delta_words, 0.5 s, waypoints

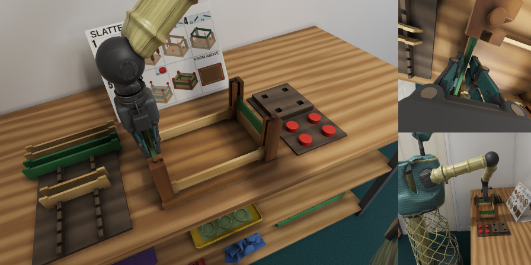R -165 454 420, 0 100 0, 93 0 38, 16. Base. Camera 1361, -6 71 70, 100 9 0

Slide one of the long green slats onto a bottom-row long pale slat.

R left 1 up 15 tipaway 0 open 1 B500500500
